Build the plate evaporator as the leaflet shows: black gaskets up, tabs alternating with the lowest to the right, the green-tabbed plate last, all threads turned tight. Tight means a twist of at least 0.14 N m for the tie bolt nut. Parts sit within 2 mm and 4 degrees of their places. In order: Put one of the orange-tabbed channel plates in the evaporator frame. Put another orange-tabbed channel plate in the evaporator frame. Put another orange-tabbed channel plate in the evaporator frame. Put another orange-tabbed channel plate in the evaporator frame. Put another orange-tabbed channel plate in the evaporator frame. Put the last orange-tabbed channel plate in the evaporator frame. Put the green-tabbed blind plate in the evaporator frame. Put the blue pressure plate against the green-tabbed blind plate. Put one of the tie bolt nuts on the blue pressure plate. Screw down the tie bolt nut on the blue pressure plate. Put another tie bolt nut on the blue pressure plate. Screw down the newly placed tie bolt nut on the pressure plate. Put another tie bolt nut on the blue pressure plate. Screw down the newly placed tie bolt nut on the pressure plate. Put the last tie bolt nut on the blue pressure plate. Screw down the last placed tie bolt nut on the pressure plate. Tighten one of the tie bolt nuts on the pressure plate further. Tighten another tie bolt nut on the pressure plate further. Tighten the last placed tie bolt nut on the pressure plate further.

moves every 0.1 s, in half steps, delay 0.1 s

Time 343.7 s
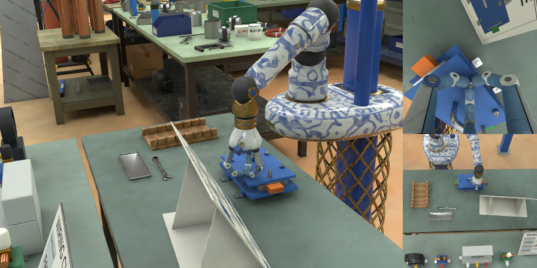C521 R528652571500600500447500585008t500490632i511506633m489506632e587550611

R504500504499608499500
R506500503499606499500
R507500504499604499500
R507502504499606499500
R507502504499606499500t500514489i478491482m519491483
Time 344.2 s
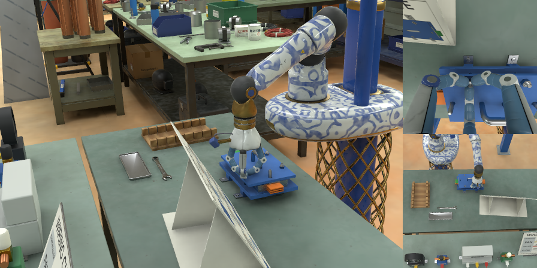C521 R528652571500600500531500595008t500489632i511505633m489505632e592555608

R508502503500606497500e522528488
R508502503500606497500
R508502503500606497500
R508502503500606497500
R508502503500606497500
